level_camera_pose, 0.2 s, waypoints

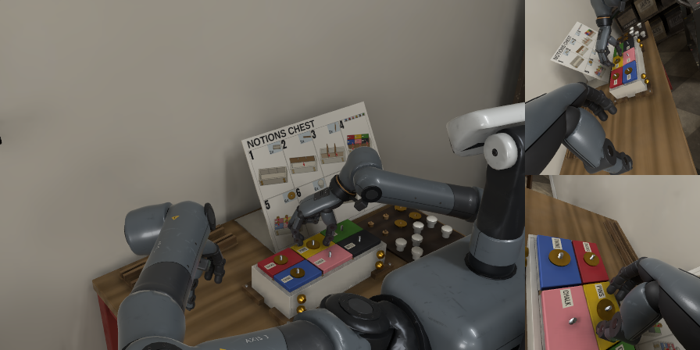R 117 832 1138, 1 100 1, -99 1 14, 43, tips 17 17 124, 26 77 124, 6 77 125, -13 41 67. L -112 727 845, 0 100 1, -43 0 -90, 66, tips 17 -6 124, 27 -88 125, 6 -88 125, -13 -40 67. Base. Camera 936, 0 50 87, 100 0 0
R529708535501600501401501514043t500500500i500500500m500500500r500500500 L472682461500600501457500410066t500500500i500500500m500500500r500500500 B500500500

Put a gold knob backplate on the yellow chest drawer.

R529705535 Li501499500
